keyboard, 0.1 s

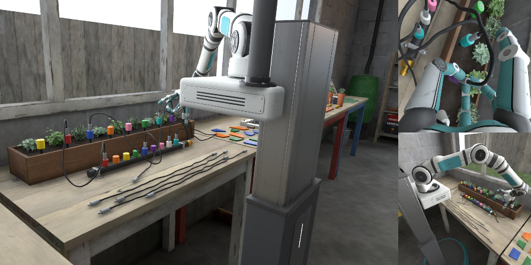R -132 296 1496, -58 75 -31, -45 2 89, 9, tips 0 -12 131, 89 -29 145, 7 10 132, -5 12 133, -98 -32 141. Base. Camera 455, 1 25 97, 100 -5 0

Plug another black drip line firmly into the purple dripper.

> f1 x9
